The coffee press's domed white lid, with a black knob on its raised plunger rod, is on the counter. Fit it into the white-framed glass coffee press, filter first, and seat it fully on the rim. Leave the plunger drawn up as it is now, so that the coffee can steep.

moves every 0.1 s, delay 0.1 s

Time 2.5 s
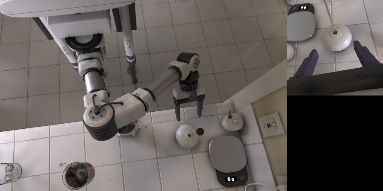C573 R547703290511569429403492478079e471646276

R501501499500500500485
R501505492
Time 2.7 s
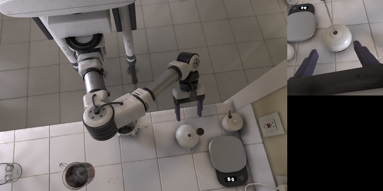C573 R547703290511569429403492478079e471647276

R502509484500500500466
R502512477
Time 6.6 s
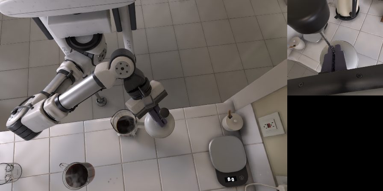C573 R517659276549567444426499433003e412657277

hold
R499500500500499500500
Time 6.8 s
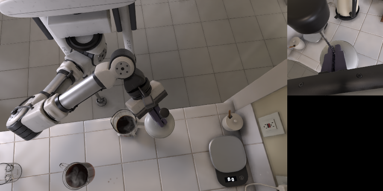C573 R517659276549567444426499433003e412657277

R493499502500496500500
R485499503500493500500
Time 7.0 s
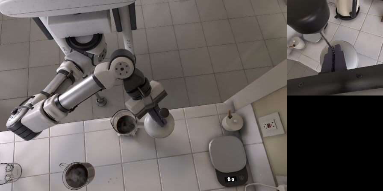C573 R517659276550567445426499432003e412657277

R474500505500489500500
R467500506501486500500
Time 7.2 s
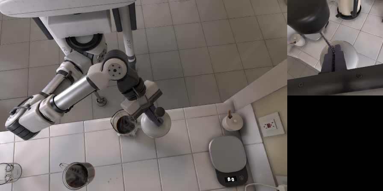C573 R513659277553567448430499428003e409660278

R462500508501483500500
R460500508500482500500e474549511
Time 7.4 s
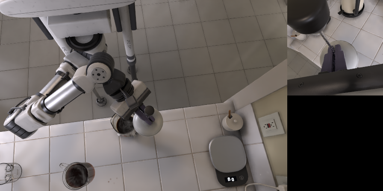C573 R506659278558567454439500421003e402668279

R460500508500483500500
R464501507500484500500
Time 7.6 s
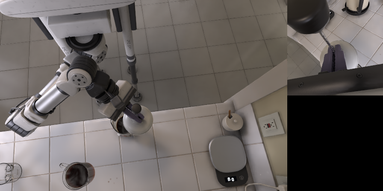C573 R495659281565567464452500412003e395682283

R472504506500488500500
R481509504501492500500
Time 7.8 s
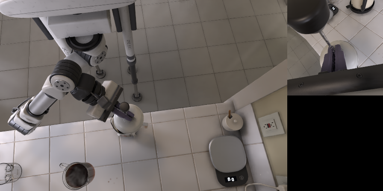C573 R490660282568566469459499409003e393686284

R491511502501496501500
R497510500500498501500
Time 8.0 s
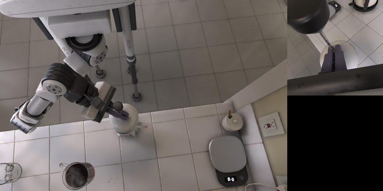C573 R487662282569567472463500407003e391692286

hold
R500502500
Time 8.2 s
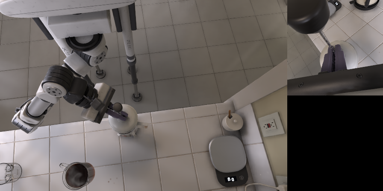C573 R487664282569567473464500407003e391694287

hold
hold
R500501500
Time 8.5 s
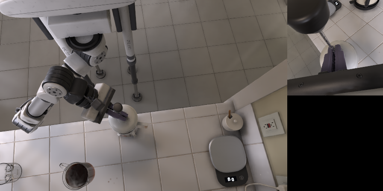C573 R487664282569567473464500407003e391695287

R499502500
R499502500
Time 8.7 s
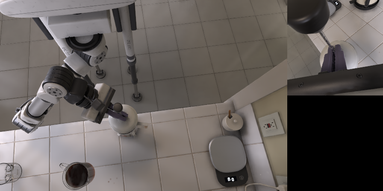C573 R487664282569567473464500407003e391695287

R499503500
R500505500
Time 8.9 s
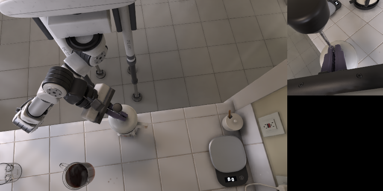C573 R486664282569567473464500407003e391695287

R500508500
hold
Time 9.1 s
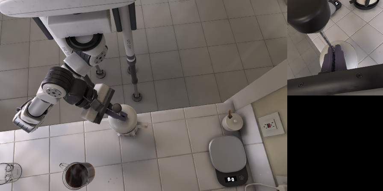C573 R486665282570567473464501407004e391696287

hold
R501503500
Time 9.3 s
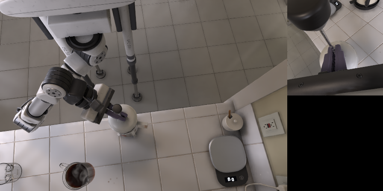C573 R486665282570566473464501407003e391697287

R501499500
R501498500
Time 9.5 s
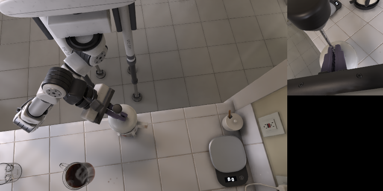C573 R486665282569567473464500407003e391696287

R500497500
hold
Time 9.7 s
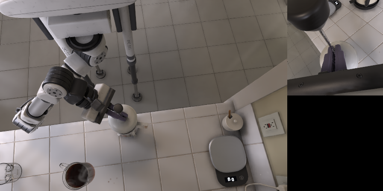C573 R487664282569567473464500407003e391695287

hold
hold
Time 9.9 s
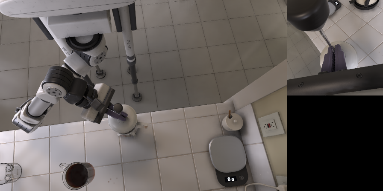C573 R486664282569567473464500407003e391695287

R500499499500500499500
R500499499499500498500
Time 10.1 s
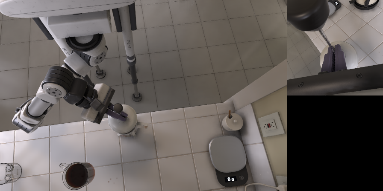C573 R486664282569567473464500407003e391695287

R500501500
R500502501500500499500
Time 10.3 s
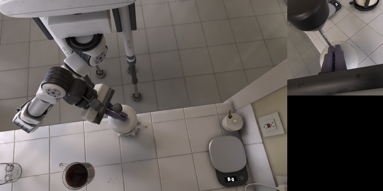C573 R487664282570566472464499407003e391696287

R500502500
R500503500
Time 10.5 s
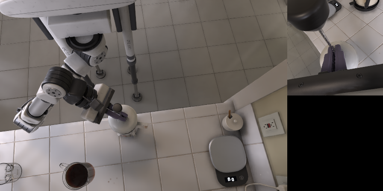C573 R487664282570566473464500407003e391697287

R500505500
R500506500
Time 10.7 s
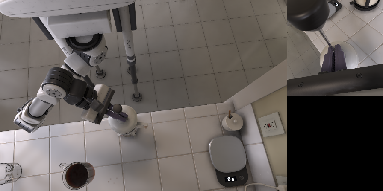C573 R487665282570566473464500407003e391698287

R500504500
hold
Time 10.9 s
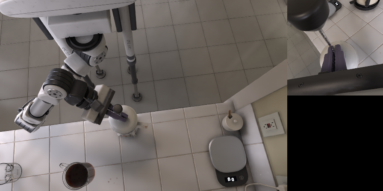C573 R487666282570566473464500407003e391698288

hold
hold
R500505500
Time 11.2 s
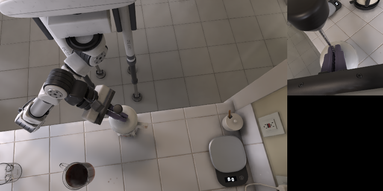C573 R487667282570566473464500407003e391699288

R500510500
R500513500
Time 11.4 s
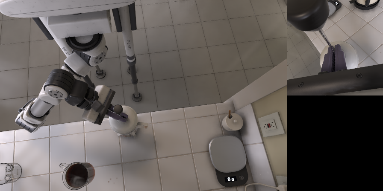C573 R487668282570566473464500407003e391699288

R499513500
R499512500
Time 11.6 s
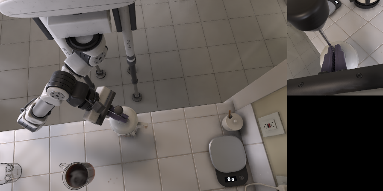C573 R487671282570565473464500407003e391702289

R500511500
R500508500
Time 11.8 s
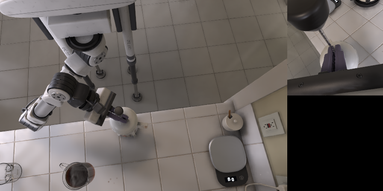C573 R487674282570566473464500407003e390706290

R500506500
R500504500
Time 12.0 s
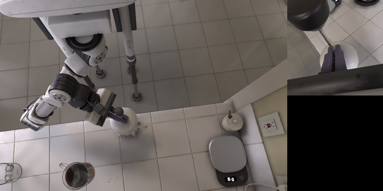C573 R487674282571565473464500407003e390707290

hold
hold
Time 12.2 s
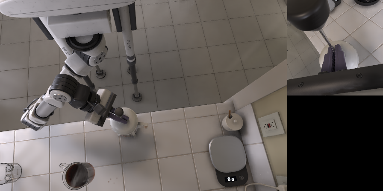C573 R487675282571565473464500407003e390708291

R500501500499500500521
hold
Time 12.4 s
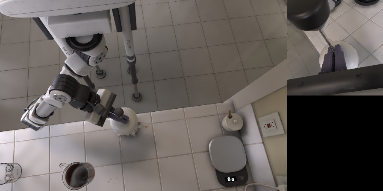C573 R487675282570566473464501407003e390708291

R500500500
hold
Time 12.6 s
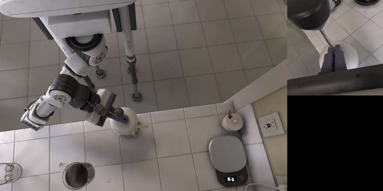C573 R487675282571565473464501407005e390708291

hold
hold
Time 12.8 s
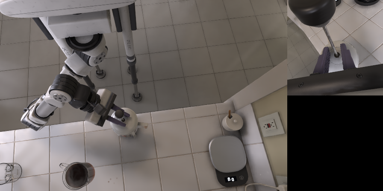C573 R487675282570565473464500407024e390708291

R500500500500500500507
hold
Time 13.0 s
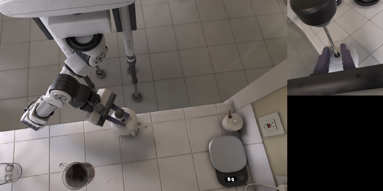C573 R487675282571565472464500407031e390708291

R499499500500500500521
R492496503
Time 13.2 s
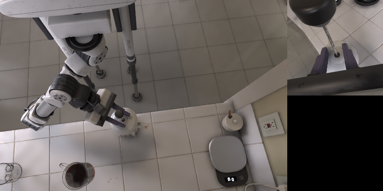C573 R487675282570565473464500407038e390708291

R482493507500500500535
R472489511
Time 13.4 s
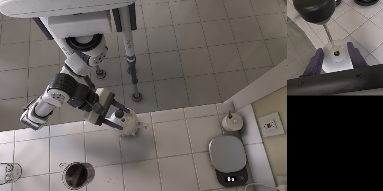C573 R485674283570565472464500407059e390708291

R465486514500500500534
R462486515
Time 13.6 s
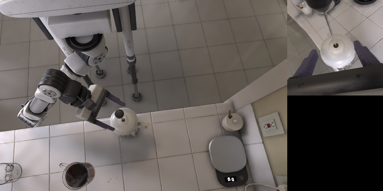C573 R478672285571565472464500407087e387708294

R464487514500500500516
R471490511
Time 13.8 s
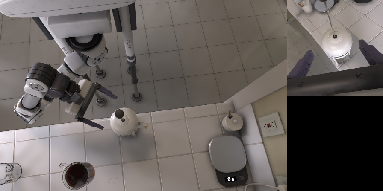C573 R471669288570565472463500407107e383707298

R480493508
R489497504
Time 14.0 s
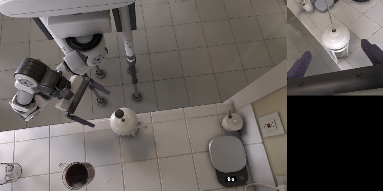C573 R465667290571565472463499407110e380707301

hold
hold
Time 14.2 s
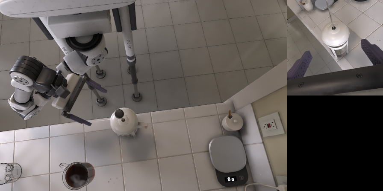C573 R463666291571565472464500407110e379707302

R500500500
hold
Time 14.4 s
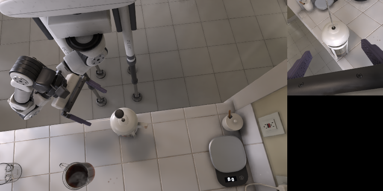C573 R463666291571565472464500407110e379707302

hold
hold
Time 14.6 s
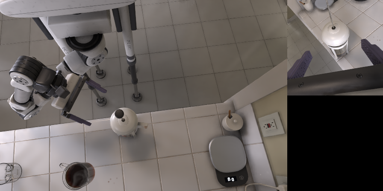C573 R463666291571565472464500407110e379707302

hold
hold
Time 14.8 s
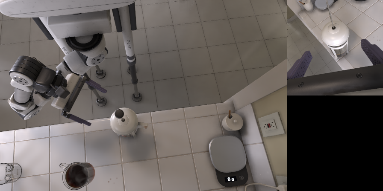C573 R463666291571565472464500407110e379707302

hold
hold
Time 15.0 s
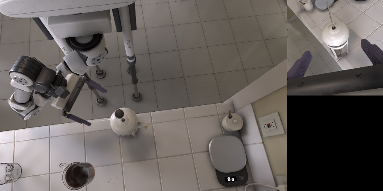C573 R463666291570565472464500407110e379707302

done
